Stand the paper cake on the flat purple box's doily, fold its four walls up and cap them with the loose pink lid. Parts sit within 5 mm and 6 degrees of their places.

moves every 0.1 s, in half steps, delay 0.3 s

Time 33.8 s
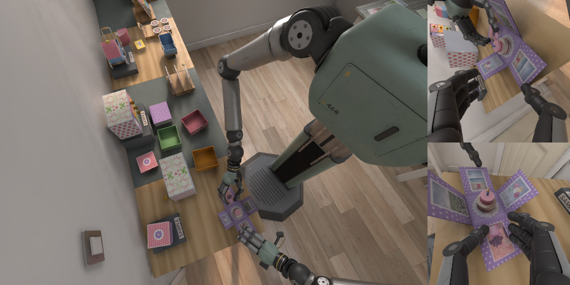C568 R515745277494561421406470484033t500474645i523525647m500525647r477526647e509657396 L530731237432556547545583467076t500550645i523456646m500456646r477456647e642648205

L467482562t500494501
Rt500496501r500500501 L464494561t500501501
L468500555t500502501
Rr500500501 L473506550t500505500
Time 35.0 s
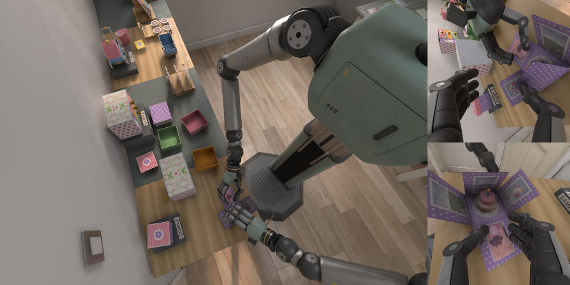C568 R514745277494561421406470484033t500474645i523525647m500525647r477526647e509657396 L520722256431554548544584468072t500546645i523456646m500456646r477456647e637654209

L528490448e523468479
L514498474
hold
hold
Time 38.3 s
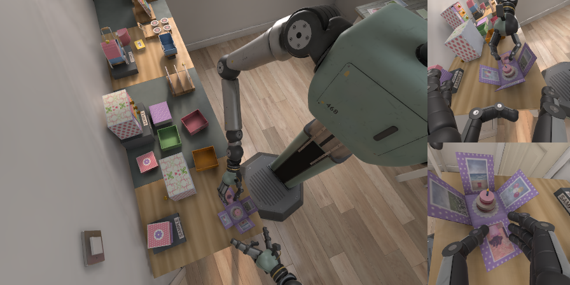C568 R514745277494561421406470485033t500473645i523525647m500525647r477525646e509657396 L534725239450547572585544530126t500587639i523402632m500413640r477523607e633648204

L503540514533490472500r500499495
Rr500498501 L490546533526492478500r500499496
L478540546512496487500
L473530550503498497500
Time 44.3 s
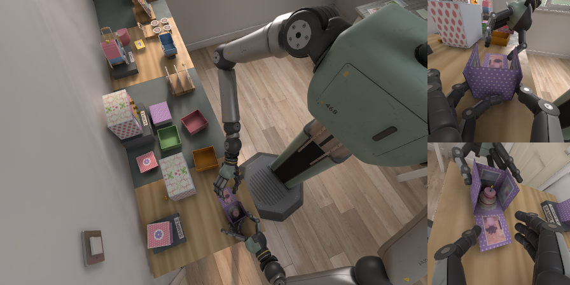C568 R510736283491561421419450470063t500458645i523539647m500539647r477539647e505650402 L527741254454535582587500549073t500536646i523401632m500445647r477502638e607658218

R491492510501472546500e489490498
R493492509503472546500
R489494506502474544500
R492502507501476540500
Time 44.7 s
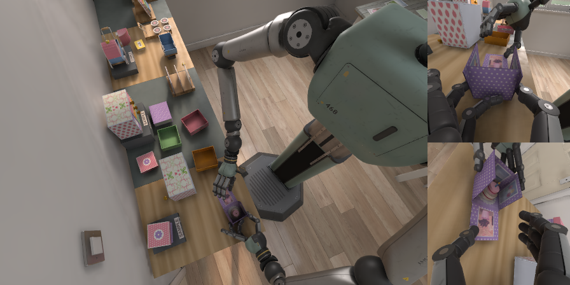C568 R508734284487558420448427455072t500454645i523544647m500544647r477544647e504648403 L527741254454534582587500549073t500536646i523401632m500445647r477502638e607658218

R492508507502478535500
R497508503501488521500
hold
hold
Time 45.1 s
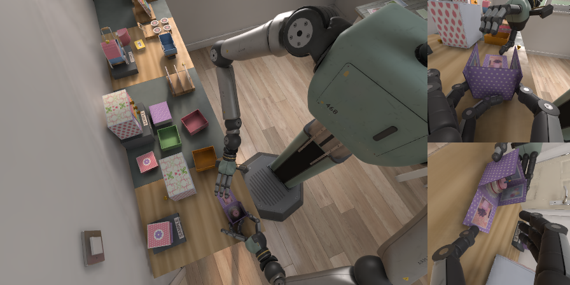C568 R506734286485555418483417447072t500454645i523544647m500544647r477544647e502647403 L527741254454534582587500549073t500536646i523401632m500445647r477502638e607658218

R502498499
hold
R499496496500498500500
R495494493
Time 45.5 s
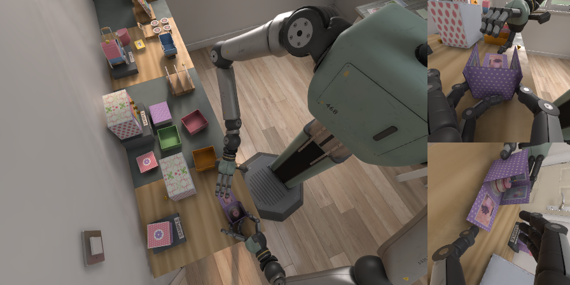C568 R506735286484555418490416446072t500454645i523544647m500544647r477544647e503647402 L527741254454534582587500549073t500536646i523401632m500445647r477502638e607658218

R499494490
R505498490
R507498489
R509496489
R510492486t500502500r500500499
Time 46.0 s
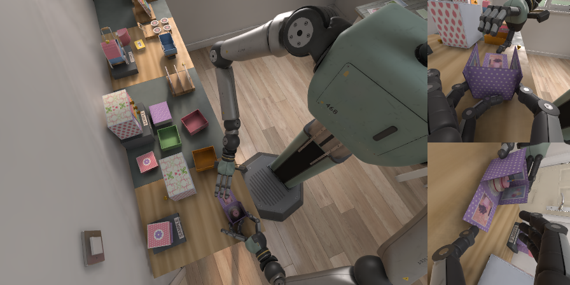C568 R505734285485555418490416446073t500454645i523544647m500544647r477544647e502647402 L527741254454534582587500549073t500536646i523401632m500445647r477502638e607658218

R513488483
R516478478t500505501 L503504503
R517468475t500505500
R521460469t500506501 Lt500497499r500504500
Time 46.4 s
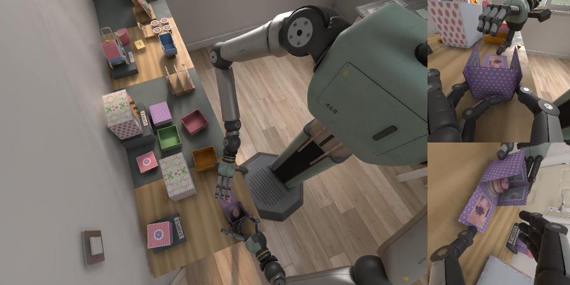C568 R505734283484555418491417445076t500451645i523544647m500544647r477544647e502647401 L527741254454535582587500549073t500536646i523401632m500445647r477502637e607658218

R527456461 Lt500496498r500507499
R530462453t500506501e494510477 Lt500493497r500507500
R529476454t500504500 Lt500487496r500506500
R523498462 Lt500482495r500501502
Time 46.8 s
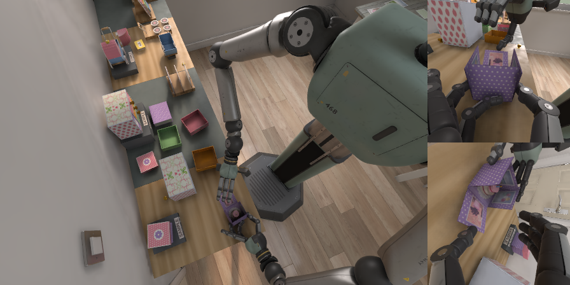C568 R507728280484556419491417445075t500452645i523544647m500544647r477544646e501646401 L528741254454535581587500549074t500537646i523401632m500446647r477503636e607658218

R518514473t500498500 Lt500478494r500496503
R516526486t500497500
R515536495t500496500
R512540498 Lt500493502r500492503
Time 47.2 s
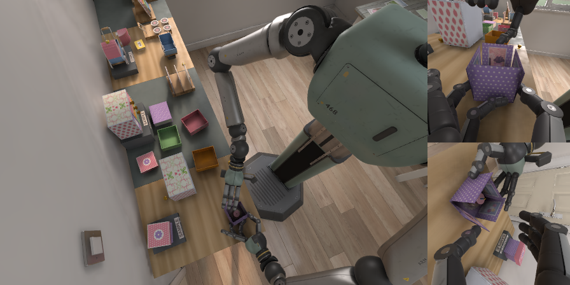C568 R513722271485556418490417445068t500458645i523544647m500544647r477544646e501649396 L527742254453535581587500550074t500539644i523401632m500448647r477512634e607659218

R508538499 Lt500490503r500492502
R506524500 Lt500488503r500492502
Rt500499500 Lt500484501r500491503
Lt500479498r500496502
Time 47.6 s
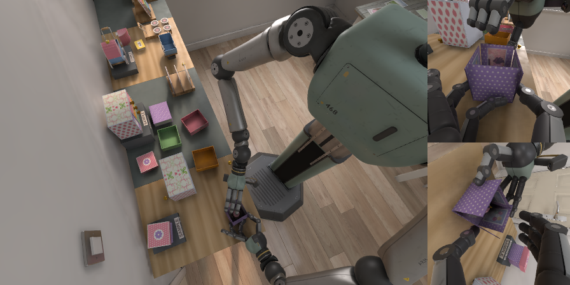C568 R515730269485555418490416446071t500455645i523544647m500544647r477544646e504654392 L528742254454535581587500550074t500538644i523401632m500446647r477510634e607659218

Lt500477494r500501501
Lt500508500m500494500r500506500
Lt500515499m500493500r500507500
Lt500522498m500492500r500507500
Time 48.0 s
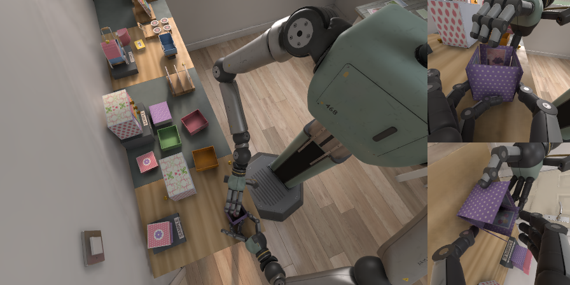C568 R516733268485555418490416446072t500454645i523544647m500544647r477544646e505656391 L528741254454534582587500549074t500538648i523401632m500446647r477501636e607658218

Lt500513499m500495500r500506500
Lt500500499m500501500r500502499
Lt500493501m500504500r500497499
Lt500492501r500493500
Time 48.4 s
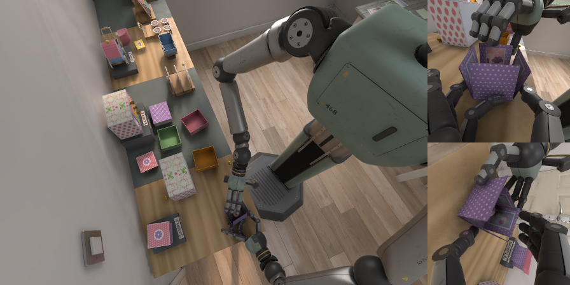C568 R516733269485555418490416446073t500454645i523544647m500544647r477544646e505656391 L528742254454535582587499549091t500548647i523401632m500439647r477508636e607659218

Lt500494501m500505500r500493500
Lt500491500m500506500r500493500
Lt500489500m500506500r500492502
Lt500488499r500494503
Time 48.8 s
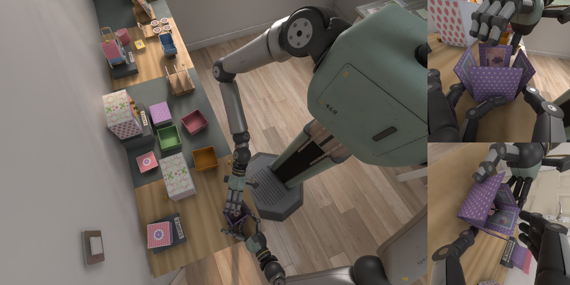C568 R516733269485555418490416446073t500454645i523544647m500544647r477544646e505656391 L528742255454535582587500549090t500549647i523401632m500440647r477509635e607659218

Lm500501501r500498504
Lt500495499m500497501r500505501
Lm500497501r500507500
R504500499 Lm500496501r500507500
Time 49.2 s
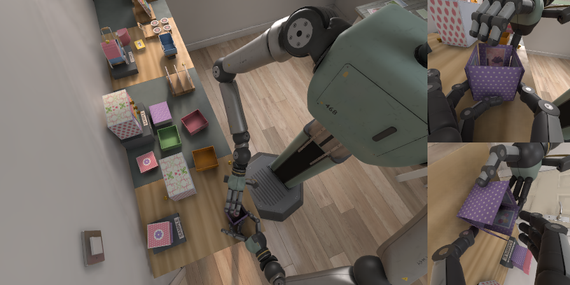C568 R516733269485555418490416446073t500454645i523544647m500544647r477544646e505656391 L528742254454535582587499549077t500540647i523401632m500445647r477501635e607658218

R504500494 Lm500497500r500507499
R506500494
R506500492
R507500491
